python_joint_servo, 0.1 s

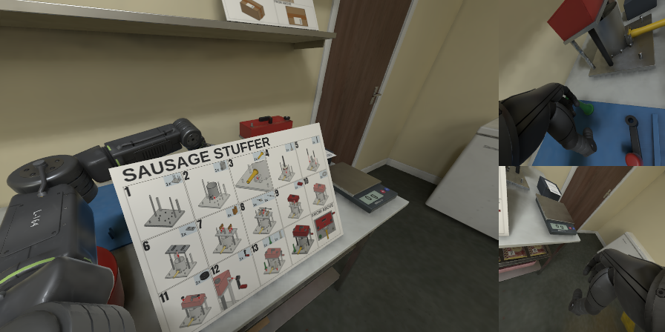R joints 128 68 -108 119 81 -74 52, 493 -269 193, 0 0 -100, 100 0 0, 17, tips 14 19 90, 14 60 91, 5 37 63, -9 34 55, -18 33 50. L joints 110 75 -105 90 75 -62 35, 559 472 113, -1 -1 -100, -96 -29 1, 27, tips 13 -12 91, 13 -67 91, 5 -37 62, -8 -34 56, -18 -33 50. Torso joints 582. Base. Head 30 31. Camera 131 45 475, 74 43 -52, 50 -87 0
right.servo_j([2.227, 1.186, -1.893, 2.071, 1.420, -1.293, 0.903])
right.gripper.move(0.017)
right.move_thumb(0.014, 0.019, 0.090)
right.move_index(0.014, 0.060, 0.091)
right.move_middle(0.005, 0.037, 0.063)
right.move_ring(-0.009, 0.034, 0.055)
right.move_little(-0.018, 0.033, 0.050)
left.servo_j([1.915, 1.310, -1.841, 1.565, 1.310, -1.090, 0.615])
left.gripper.move(0.027)
left.move_thumb(0.013, -0.012, 0.091)
left.move_index(0.013, -0.067, 0.091)
left.move_middle(0.005, -0.037, 0.062)
left.move_ring(-0.008, -0.034, 0.056)
left.move_little(-0.018, -0.033, 0.050)
torso.move(0.582)
base.move(0.000, 0.000, 0.000)
head.move(0.522, 0.548)

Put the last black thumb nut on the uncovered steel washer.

right.gripper.move(0.016)
right.move_ring(-0.009, 0.034, 0.056)
right.move_little(-0.018, 0.033, 0.051)
left.servo_j([1.935, 1.364, -1.810, 1.464, 1.292, -1.153, 0.622])
left.gripper.move(0.028)
left.move_thumb(0.013, -0.011, 0.092)
left.move_middle(0.006, -0.037, 0.062)
head.move(0.520, 0.549)
